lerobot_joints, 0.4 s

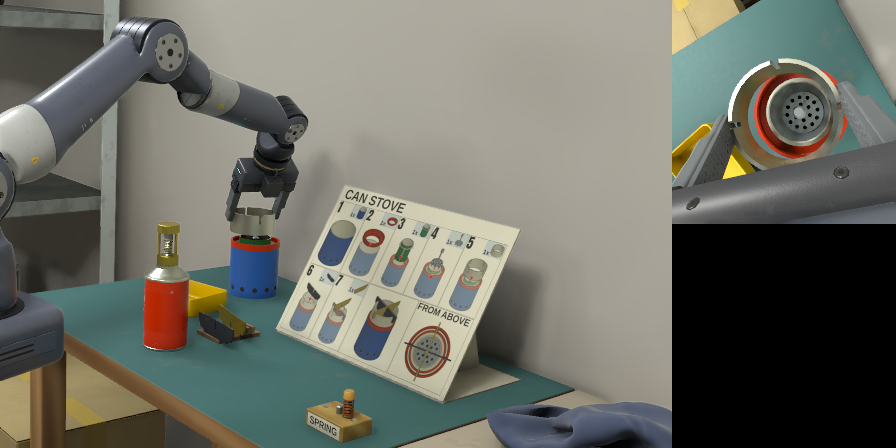R joints 9 65 41 31 65 101, 745 4 159, 26 44 -86, 86 -51 0, 85. Torso joints 540. Camera -856 -1119 558, 84 49 -21, 52 -85 6
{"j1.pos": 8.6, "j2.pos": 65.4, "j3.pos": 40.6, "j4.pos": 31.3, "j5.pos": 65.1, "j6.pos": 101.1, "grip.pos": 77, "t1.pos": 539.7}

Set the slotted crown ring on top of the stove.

{"j1.pos": 8.7, "j2.pos": 68.5, "j3.pos": 37.5, "j4.pos": 31.4, "j5.pos": 65.3, "j6.pos": 100.5, "grip.pos": 68, "t1.pos": 539.8}
